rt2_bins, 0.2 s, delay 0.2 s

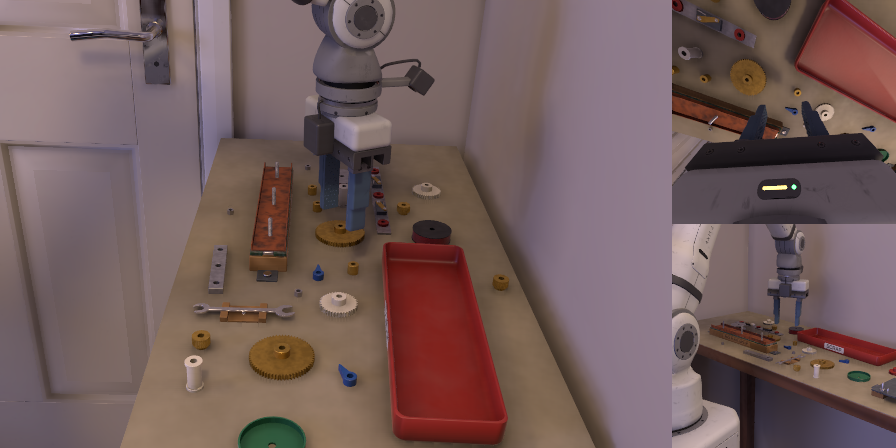R 590 22 74, 0 0 -100, 24 -97 0, 50. Base. Camera 367 -688 444, 26 85 -47, 96 -27 5

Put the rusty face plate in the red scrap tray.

0 114 159 128 129 128 188 140 128 128 128
